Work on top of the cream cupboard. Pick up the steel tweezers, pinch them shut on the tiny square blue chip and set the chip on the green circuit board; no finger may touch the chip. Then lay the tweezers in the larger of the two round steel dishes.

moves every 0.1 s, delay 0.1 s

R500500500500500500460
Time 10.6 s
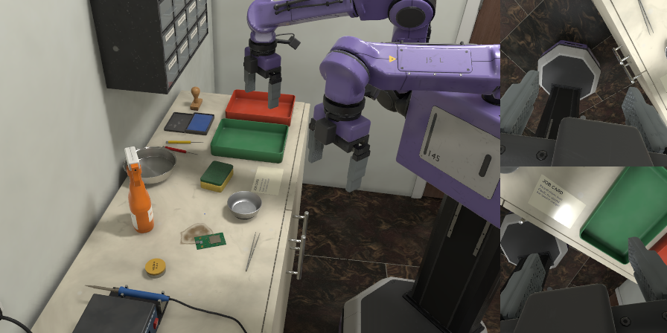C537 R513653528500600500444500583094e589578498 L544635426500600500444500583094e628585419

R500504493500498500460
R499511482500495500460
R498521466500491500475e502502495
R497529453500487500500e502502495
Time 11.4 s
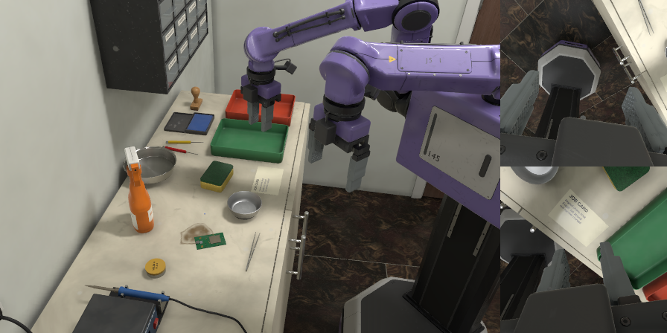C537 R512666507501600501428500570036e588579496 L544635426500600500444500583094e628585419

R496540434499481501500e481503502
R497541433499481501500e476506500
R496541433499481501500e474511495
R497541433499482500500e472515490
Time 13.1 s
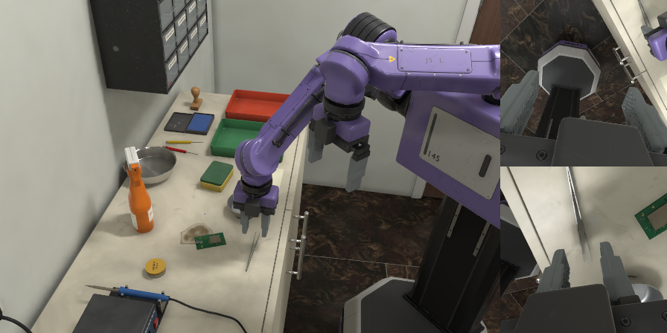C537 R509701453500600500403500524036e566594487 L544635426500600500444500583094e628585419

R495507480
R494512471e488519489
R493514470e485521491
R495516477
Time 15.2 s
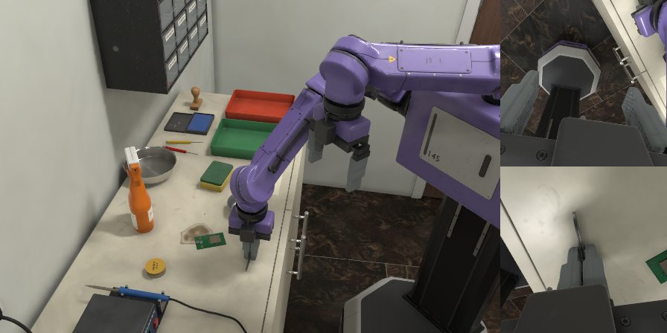C537 R507710442500600500403500524006e560604482 L544635426500600500444500583094e628585419

hold
R500487500
R500474501500501500500
R498463504499504501500
R495461509498508502500
R491469517498514504500
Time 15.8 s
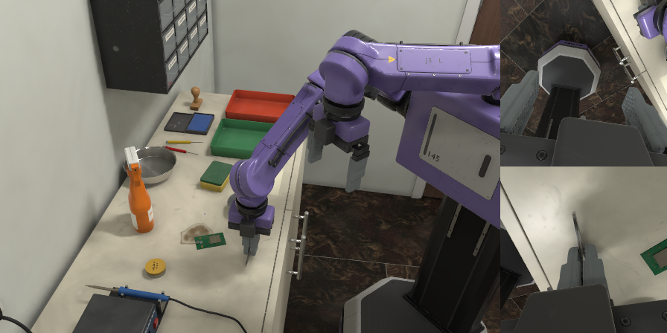C537 R506705443500600500403500524006e562601483 L544635426500600500444500583094e628586419

R488480523497519505500
R485488527496523506500
R484493528496525506500
R483494529496526507500
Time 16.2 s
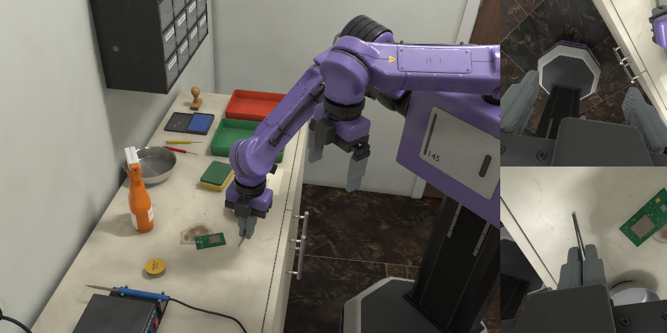C537 R503697448495600497409496540006e565595487 L544635426500600500444500583094e628586419

R483495529496526507500
R482494529496526507500
R481495528496525507500
R479494528496525507500
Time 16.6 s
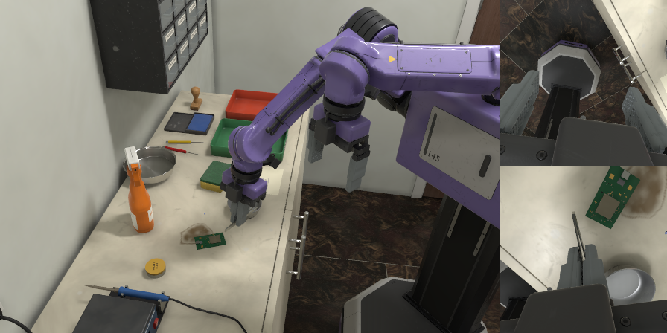C537 R498695457487599495423493564006e567592489 L544635426500600500444500583094e628586419

R477495527496525507500
R474495525496526507500
R471494524496526507500
R469494522496526507500e497507493
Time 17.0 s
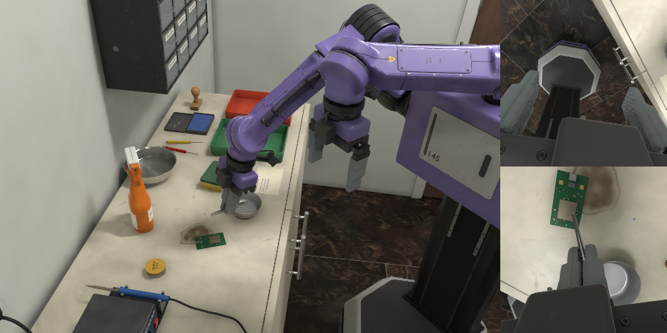C537 R491694465478598496443491582006e568591489 L544635426500600500444500583094e628585419

R467494522495525507500e495509492
R464494520495525508500e492511492
R462495520495525508500
R461495519496526508500
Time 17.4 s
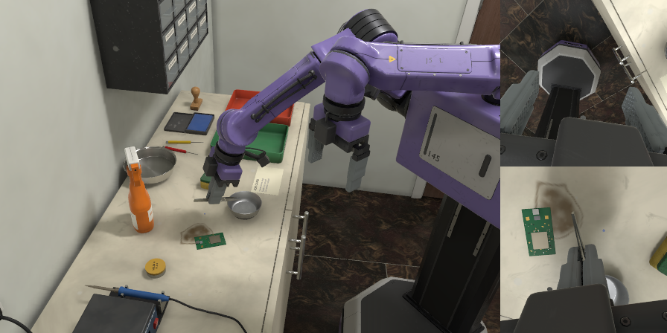C537 R482692472471596498468492594006e567594487 L544635426500600500444500583094e628585419

R461495519496526507500
R461494518496525507500
R463495517496524507500
R467502516497521506500
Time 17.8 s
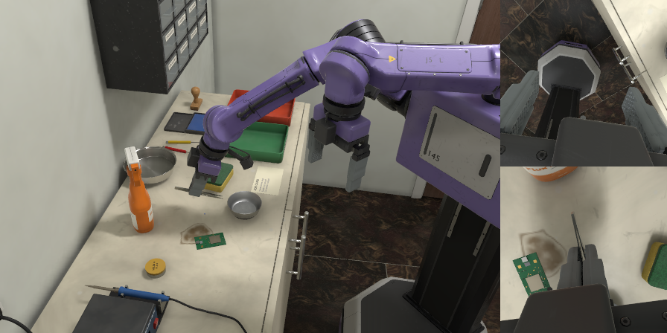C537 R470691477464593502495495600006e562599485 L544635426500600500444500583094e628585419

R473511513497518505500
R482520509498512504500
R489527505499507503500
R495528503
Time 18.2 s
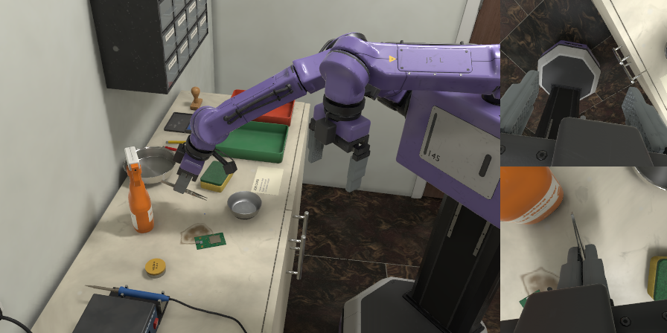C537 R461692482460591507515499599006e558605484 L544635426500600500444500583094e628585419

R498526501500502501500
R499518501
hold
R500504500
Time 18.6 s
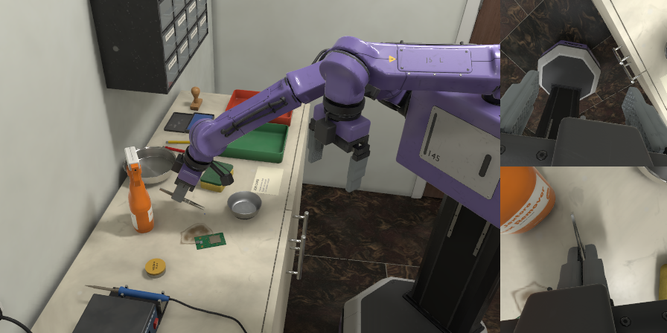C537 R459700482459591508519499598006e555610483 L544635426500600500444500583094e628585419

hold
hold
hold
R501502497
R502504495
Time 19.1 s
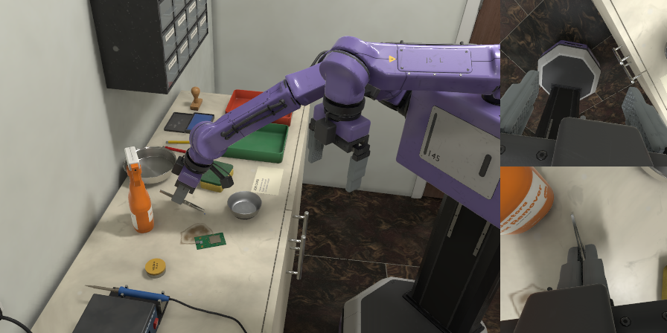C537 R459702482459591508519500598006e555610483 L544635426500600500444500583094e628585419

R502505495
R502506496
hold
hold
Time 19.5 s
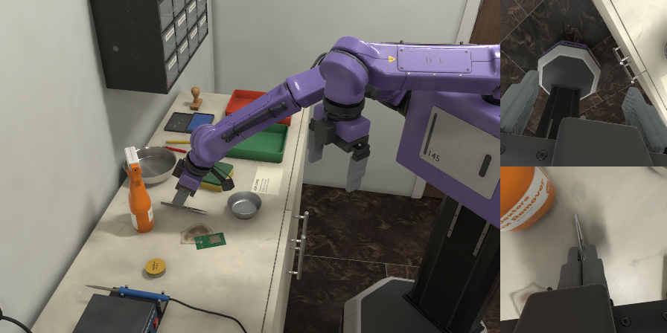C537 R460703481459591508519499598006e555611482 L544635426500600500444500583094e628585419

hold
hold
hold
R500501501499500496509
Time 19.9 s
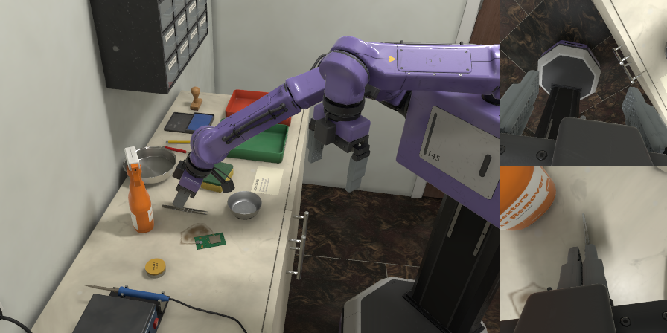C537 R460704481459591508519500598006e555611482 L544635426500600500444500583094e628585419

R500502501498500492500
R500504502497501486500
R500505502496501482500
R501506503495502479500
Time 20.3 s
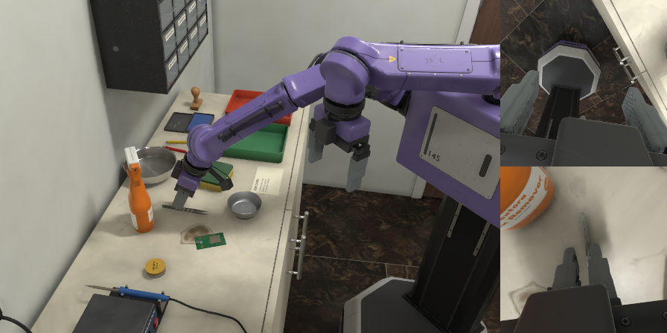C537 R460704481464593507519500598015e552612484 L544635426500600500444500583094e628585419

R501505503495502478500
R502505503495502479500
R501504503496501482500
R501506502497501486500
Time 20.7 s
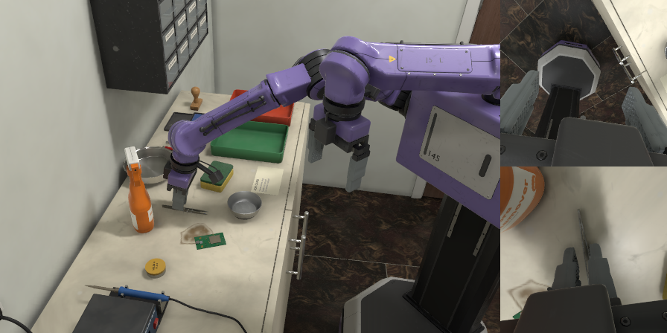C537 R460706481486599503521500598015e544617492 L544635426500600500444500583094e628585419

R501508502498501490500
R501511501
R500512501499500497500
R500509500
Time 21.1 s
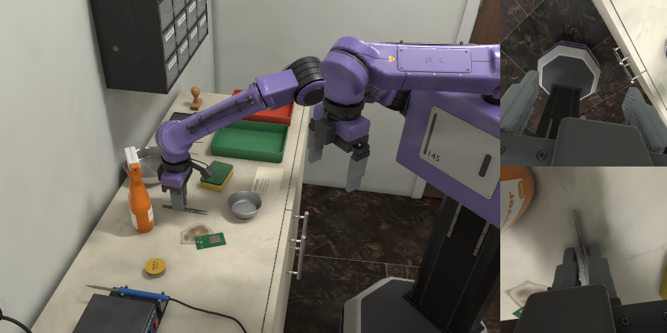C537 R460708482499600501522500598015e538624497 L544635426500600500444500583094e628585419

hold
hold
hold
R500501500500500500493
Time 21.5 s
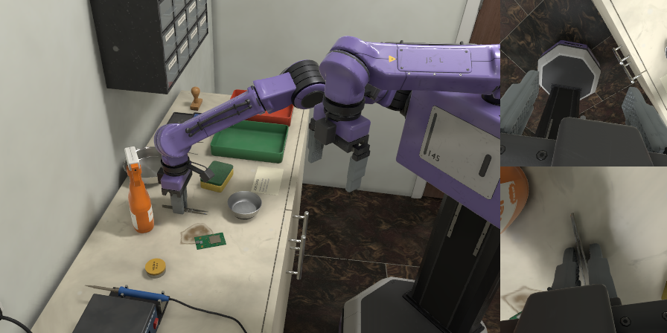C537 R460710482500600500522500598015e538626497 L544635426500600500444500583094e628585419

hold
hold
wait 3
R500496499501500503500
R500491499501500506500
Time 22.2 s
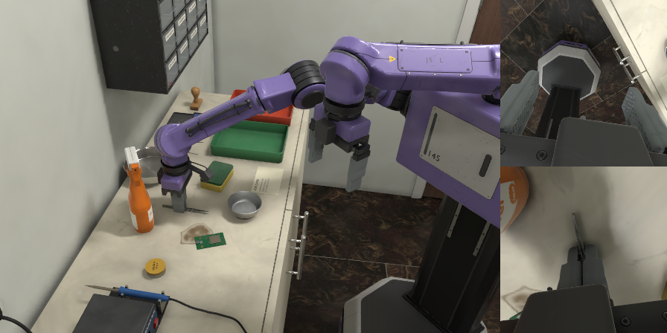C537 R460710482500600500522500598006e538626498 L544635426500600500444500583094e628585419

R499488499502499512500
R499486500503499516500e524470477
R499486499505499520500
R499486500505499522500
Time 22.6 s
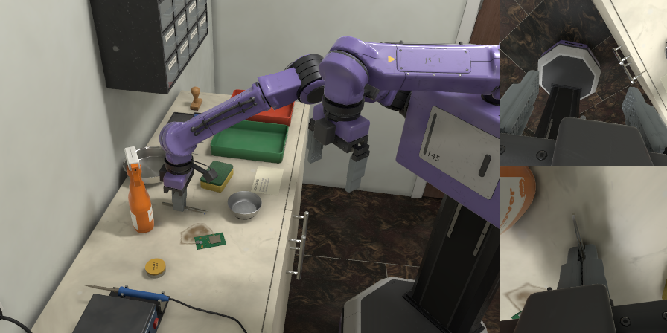C537 R460707482489599502521501598006e543618492 L544635426500600500444500583094e627585419

R499486500505499522500
R499487501505499521500
R499489501504499517500
R499492501503499512500
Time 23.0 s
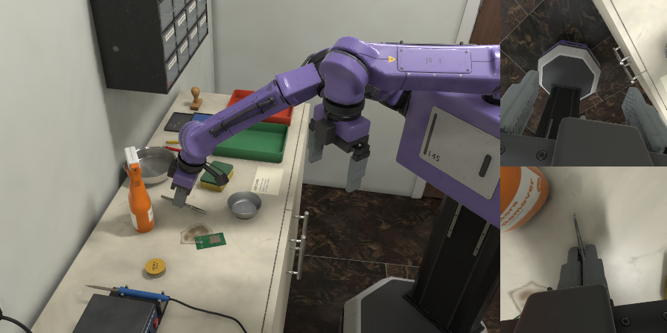C537 R460704482469595506520501598006e551612486 L544635426500600500444500583094e627585419

R500495500502500507500
hold
R500499500
hold
